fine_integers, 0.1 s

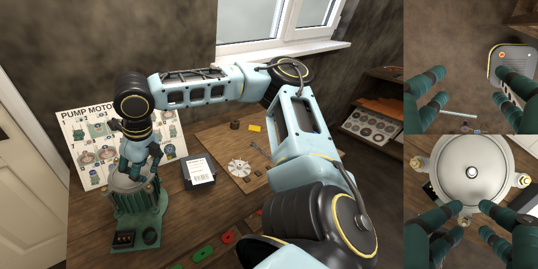R 427 -199 220, 17 3 -99, 19 -98 0, 18, tips 18 -17 131, 19 17 131, -19 17 131, -19 -17 131. L 303 401 241, 0 0 -100, 0 -100 0, 56, tips 19 36 131, 19 -36 131, -19 -37 131, -19 36 131. Base. Head -49 37. Camera 108 -65 574, 52 -60 -61, -76 -65 0
42656,-19942,21974,-31001,-3050,-2646,1759,1849,-1687,13150,1857,1692,13134,-1857,1747,13135,-1857,-1698,13103,30287,40056,24103,31377,42,49,5626,1875,3604,13096,1857,-3642,13087,-1857,-3655,13085,-1857,3628,13096,0,0,0,-8614,6543

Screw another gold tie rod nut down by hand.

43476,-21007,22232,-28491,-11435,-2420,1717,1849,-1626,13146,1857,1638,13120,-1857,1757,13130,-1857,-1683,13134,30310,40020,24115,31384,40,54,5618,1879,3619,13098,1857,-3658,13087,-1857,-3674,13085,-1857,3606,13095,-2,6,3,-8597,6542
